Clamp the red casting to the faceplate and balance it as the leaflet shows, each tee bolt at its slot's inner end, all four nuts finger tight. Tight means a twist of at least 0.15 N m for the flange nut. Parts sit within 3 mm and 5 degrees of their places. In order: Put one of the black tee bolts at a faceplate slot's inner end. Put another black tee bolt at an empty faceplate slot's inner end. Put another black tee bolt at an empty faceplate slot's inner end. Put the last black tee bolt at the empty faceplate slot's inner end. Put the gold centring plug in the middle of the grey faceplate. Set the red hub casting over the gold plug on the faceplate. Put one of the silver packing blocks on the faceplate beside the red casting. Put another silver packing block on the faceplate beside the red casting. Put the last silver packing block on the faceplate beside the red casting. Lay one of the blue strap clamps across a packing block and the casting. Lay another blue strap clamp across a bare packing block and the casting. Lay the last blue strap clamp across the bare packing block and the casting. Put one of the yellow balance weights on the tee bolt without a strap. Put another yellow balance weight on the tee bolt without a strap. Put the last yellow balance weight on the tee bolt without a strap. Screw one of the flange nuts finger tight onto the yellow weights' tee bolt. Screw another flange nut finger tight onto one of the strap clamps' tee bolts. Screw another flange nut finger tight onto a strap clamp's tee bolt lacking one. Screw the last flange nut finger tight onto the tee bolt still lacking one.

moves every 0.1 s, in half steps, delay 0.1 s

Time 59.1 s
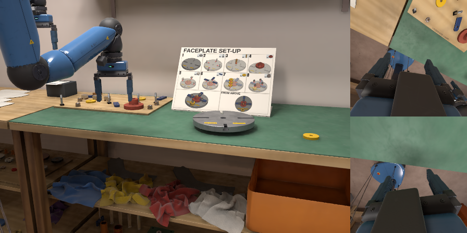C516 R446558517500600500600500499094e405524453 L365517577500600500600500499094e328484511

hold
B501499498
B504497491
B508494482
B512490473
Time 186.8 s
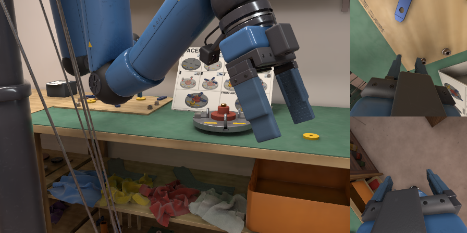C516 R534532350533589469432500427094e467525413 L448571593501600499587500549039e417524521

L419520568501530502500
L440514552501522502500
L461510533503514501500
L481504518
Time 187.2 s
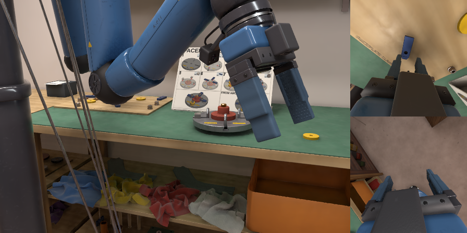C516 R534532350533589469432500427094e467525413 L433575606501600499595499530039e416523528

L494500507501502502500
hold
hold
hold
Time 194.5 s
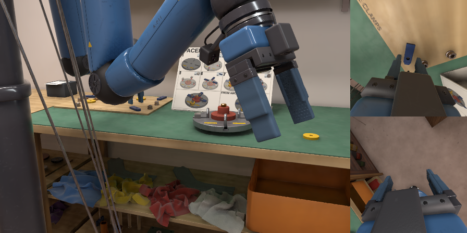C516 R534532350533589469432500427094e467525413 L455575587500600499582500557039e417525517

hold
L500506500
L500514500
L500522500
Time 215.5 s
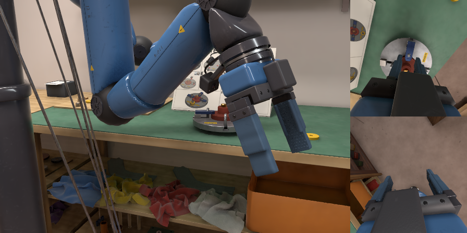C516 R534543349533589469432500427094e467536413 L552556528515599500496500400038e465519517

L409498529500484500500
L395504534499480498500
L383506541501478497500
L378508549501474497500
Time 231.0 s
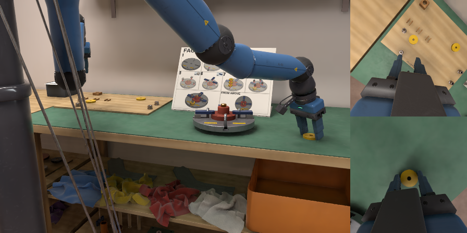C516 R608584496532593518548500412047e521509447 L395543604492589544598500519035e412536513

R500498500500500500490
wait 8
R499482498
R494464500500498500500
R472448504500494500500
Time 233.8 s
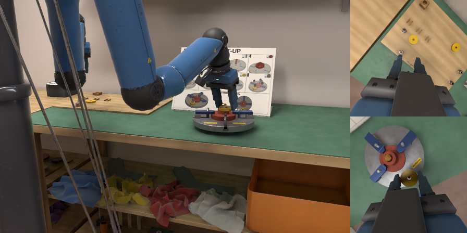C516 R541563509523593529577501436047e479533433 L395543604492589544598500519035e412536513

hold
R497498499
hold
R500500500
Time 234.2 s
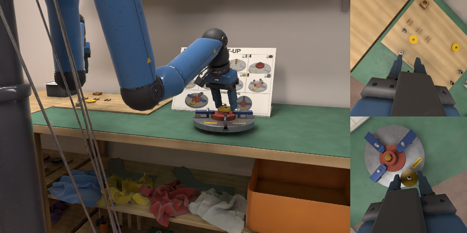C516 R540563508523593529577501436047e479533433 L395543604492589544598500519035e412536513

R500506500
R497512499
R497514499
R499512498
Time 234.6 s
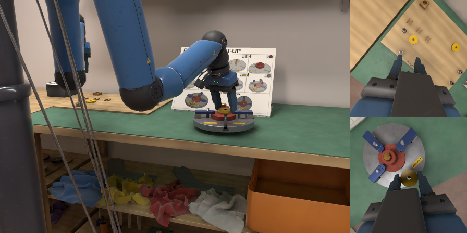C516 R540565508523593529577501436047e478534432 L395543604492589544598500519035e412536513

R499510498
R500508500
hold
hold
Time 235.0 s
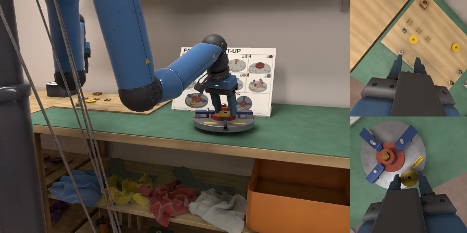C516 R540567508523593529577501436047e478534432 L395543604492589544598500519035e412536513

hold
R500506500
R499516498
R499528498
R499534498
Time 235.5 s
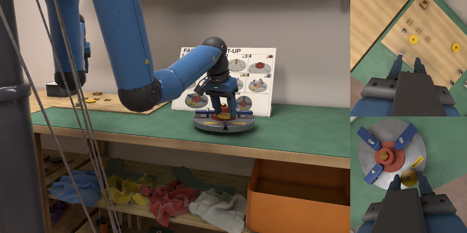C516 R540571508523593529577501436047e477534431 L395543604492589544598500519035e412536513

R498526501
R498516501
R500506500
hold
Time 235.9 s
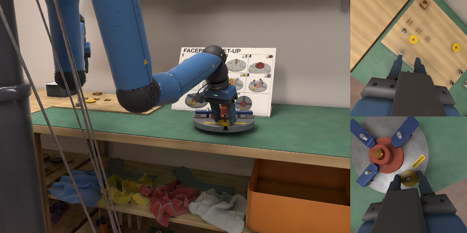C516 R540575508523593529577501436047e477534430 L395543604492589544598500519035e412536513

hold
R500500500500498500515
R500500500500498500510
hold
hold
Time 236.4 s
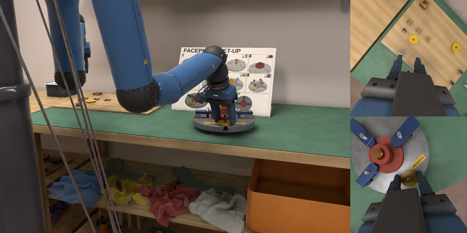C516 R540575508523593529578501437052e477534430 L395543604492589544598500519035e412536513

hold
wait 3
R500494500 L498494501
R500482500e500482500 L498480501e501482497
R500466500e500462500 L500466500e500464496
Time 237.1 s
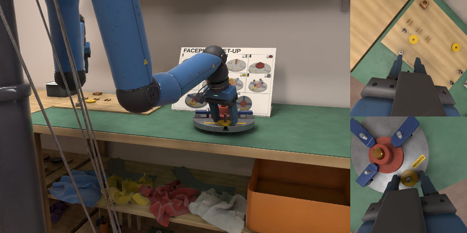C516 R540574508523593529578501437057e477533430 L394542604492589544598500519035e412535514

R499458498e500456500 L499458498e500456496
R499460498e500458500 L499460498e501458497
R500466500e500466500 L500466500e500466496
R500482500e501482502 Le501482497
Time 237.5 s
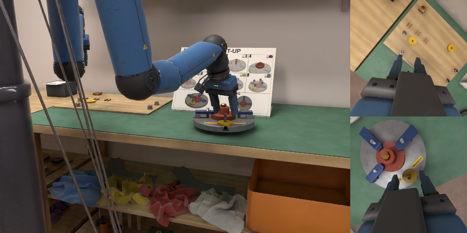C516 R540565508523593529578501437057e477523430 L394533604492589544598500519035e412525513

L500496500
hold
hold
hold
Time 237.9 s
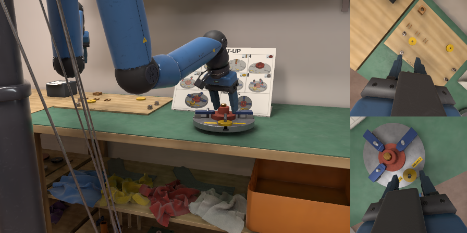C516 R540564508523593529578501437057e477523430 L394532604492589544598500519035e412525513

R502484495500502500500 L508492504500502500527
R505470485499506498500 L516488509498504501500
R515470465499512498500 L527498516494506500500
R522474445500518500500 L536512523491508499500
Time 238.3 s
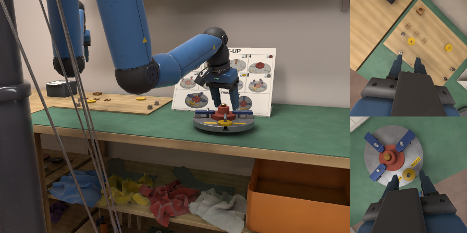C516 R541560506525593528575500434057e476523429 L397531605492590543599500517050e411525517

R526478431500520500500 L541522525491510499500
R528480419500524500500 L548528527490512497500
R531478405501528497500 L563540537487514499500
R530476391501532497500 L577552546482518498500
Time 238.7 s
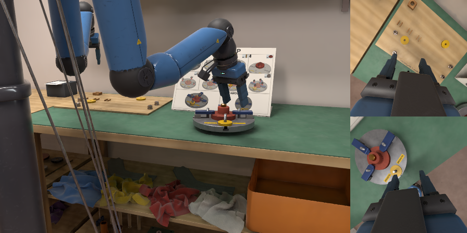C516 R547555490529592524563501423057e473524423 L407537611497593536600500509062e412524524

R529474381499534498500 L588560553480522499500
R526474375499536498500 L593566555480522499500
R521474373499536498500 L591570556481522501500
R516474370499536498500 L588570553481522501500
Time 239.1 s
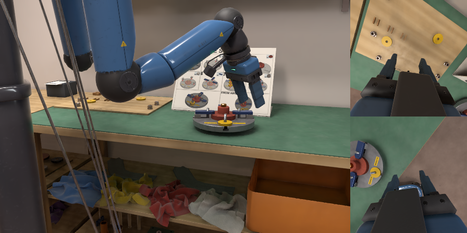C516 R553549463536592517541501409057e466525416 L426551623501598522600501493062e417520538

R512476370499538498500 L587570551482522502500
R507478369499538498500 L585572552484520502500
R502478371499536498500 L577566546485518501500
R495478372499536498500 L566558542486516503500
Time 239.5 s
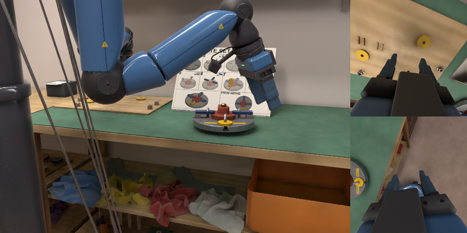C516 R555544434540591507514501401057e460525414 L445567634501600507597501477062e425512555

R491480371497536497500 L548544531490512502500
R486480369497538497500 L528526519494508500500
R479480369497538499500 L514512508
R474480367497538499500
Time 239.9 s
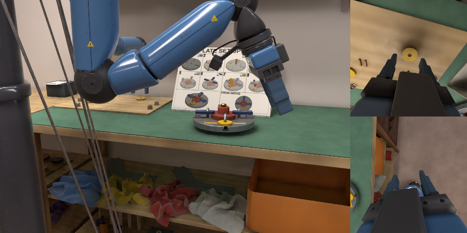C516 R552539406542591495487501401057e458525416 L455575640500600499595500469062e431504565

R471482368499540496500
R467482369497540497500 L498498501
R462482373497540499500
R457484377497540499500
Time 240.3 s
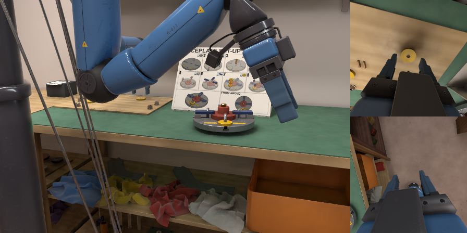C516 R545535377541590482458501409057e461525417 L455575640500600500595500469062e430504565

R458486392497538499500
R462488409498532501500
R469490428498524501500
R476492447497518499500
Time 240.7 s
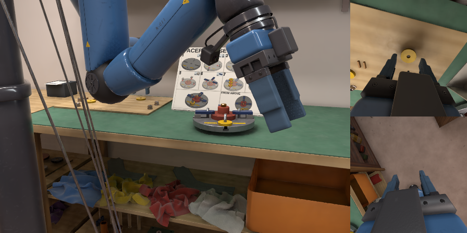C516 R536532355535589472436501423057e466525414 L455575640500600500595500469062e430504565

R487496471498512501500
R497498491498504501500
hold
hold
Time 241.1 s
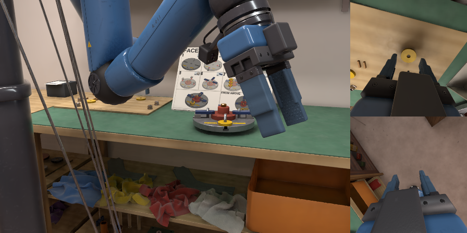C516 R534532350533589469432500427057e467525413 L455575640500600500595500469062e430504565

hold
hold
L500506500
L500514500
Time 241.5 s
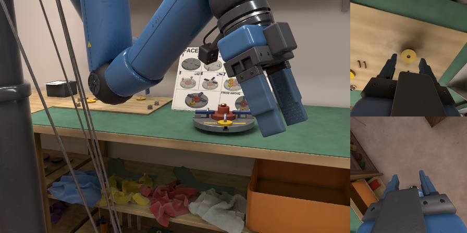C516 R534532350533589469432500427057e467525413 L455576640500600500595500469062e430504565

L500522500
L500528500
L500524500
L500516500
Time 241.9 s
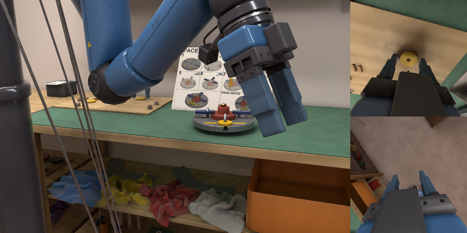C516 R534532350533589469432500427057e467525413 L455582640500600500595500469062e431503567

hold
hold
L500500500500502500460
L500500500500502500460
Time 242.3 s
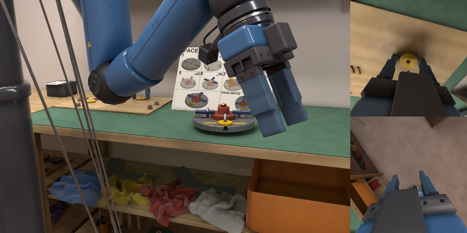C516 R534532350533589469432500427057e467525413 L455583640500600500595500469062e431502567

L500500500500500500460
hold
L500500500500500500460
L500498500500500500490
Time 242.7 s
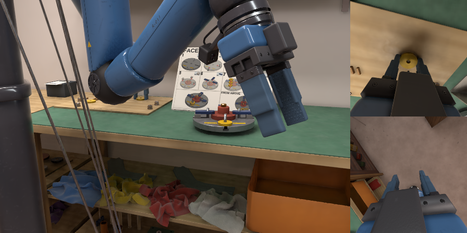C516 R534532350533589469432500427057e467525413 L455583640500600500595500469046e431502567

L500498500500500500490
L500498500500500500490
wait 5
L501482497
L505466492500504500500
L519458470500514500500
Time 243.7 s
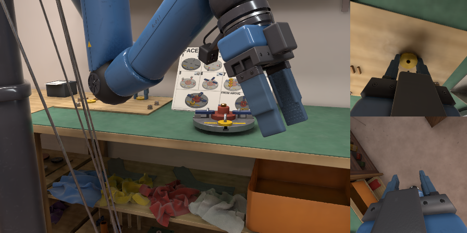C516 R534532350533589469432500427057e467525413 L455580640500600500595500468046e431504565

R499500498 L533456445500522500500
L545464426500530500500
L554476414500538500500
L562480402498544501500
